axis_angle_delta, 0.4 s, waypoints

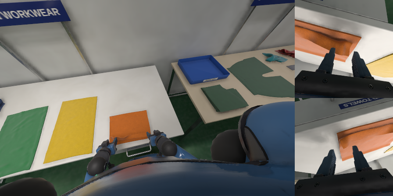R 295 -86 881, 60 22 -77, -10 98 20, 44. L 302 180 878, 63 -8 -77, 1 100 -10, 44. Base. Head -12 55. Camera 100 -15 1596, 56 -12 -82, -21 -98 0

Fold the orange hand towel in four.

right position: -0.2 -0.2 0.9; rotation: -0.47 0.88 0.00 3.7
left position: -0.4 0.2 1.0; rotation: 0.21 0.98 0.00 3.0
base: 0.0 0.0 0.0
